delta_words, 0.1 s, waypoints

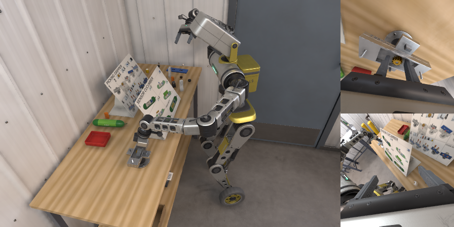R 33 660 1548, -43 62 -66, -69 25 68, 110. L -239 957 868, -34 94 0, 1 0 -100, 39. Base. Camera 1883, -5 63 77, 100 7 0

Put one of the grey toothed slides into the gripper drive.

R left 5 down 5 away 3 close 40 L up 8 tipaway 0 B500500500
